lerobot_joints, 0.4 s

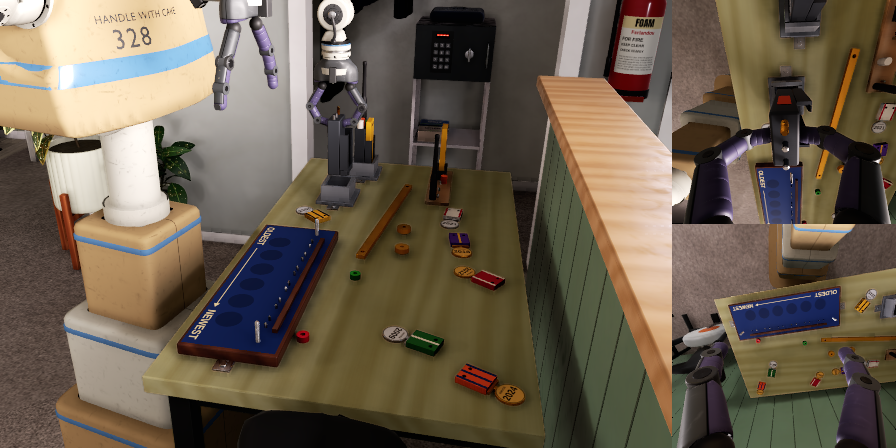R joints 131 10 -105 103 -73 37 93, 340 -107 333, 0 0 -100, 0 100 0, 126, tips 0 -74 146, 0 74 147. L joints 110 50 -117 130 -73 2 -1, 299 312 164, 0 0 -100, 98 20 0, 21, tips 0 21 130, 0 -18 130. Torso joints 617. Base. Camera 816 -890 533, -36 84 -42, 92 40 1
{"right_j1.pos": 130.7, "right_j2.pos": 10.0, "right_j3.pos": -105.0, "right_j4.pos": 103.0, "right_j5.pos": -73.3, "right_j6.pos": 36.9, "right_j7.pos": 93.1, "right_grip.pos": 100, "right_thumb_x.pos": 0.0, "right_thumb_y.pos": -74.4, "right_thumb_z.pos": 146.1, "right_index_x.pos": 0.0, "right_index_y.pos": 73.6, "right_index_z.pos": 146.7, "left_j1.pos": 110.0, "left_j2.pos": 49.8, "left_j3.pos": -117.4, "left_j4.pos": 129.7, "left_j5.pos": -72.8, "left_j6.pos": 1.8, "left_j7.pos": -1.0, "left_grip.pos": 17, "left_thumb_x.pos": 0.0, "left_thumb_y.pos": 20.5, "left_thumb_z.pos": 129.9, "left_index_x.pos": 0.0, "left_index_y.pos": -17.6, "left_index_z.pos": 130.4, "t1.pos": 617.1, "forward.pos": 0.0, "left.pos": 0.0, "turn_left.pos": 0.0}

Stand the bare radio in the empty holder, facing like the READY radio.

{"right_j1.pos": 130.8, "right_j2.pos": 10.0, "right_j3.pos": -104.9, "right_j4.pos": 103.2, "right_j5.pos": -73.3, "right_j6.pos": 36.9, "right_j7.pos": 93.3, "right_grip.pos": 100, "right_thumb_x.pos": 0.0, "right_thumb_y.pos": -74.4, "right_thumb_z.pos": 146.1, "right_index_x.pos": 0.0, "right_index_y.pos": 73.6, "right_index_z.pos": 146.8, "left_j1.pos": 109.2, "left_j2.pos": 49.7, "left_j3.pos": -117.6, "left_j4.pos": 129.6, "left_j5.pos": -72.6, "left_j6.pos": 1.1, "left_j7.pos": -1.4, "left_grip.pos": 5, "left_thumb_x.pos": 0.0, "left_thumb_y.pos": 5.2, "left_thumb_z.pos": 121.3, "left_index_x.pos": 0.0, "left_index_y.pos": 6.6, "left_index_z.pos": 116.0, "t1.pos": 617.1, "forward.pos": -0.2, "left.pos": 0.1, "turn_left.pos": 0.0}
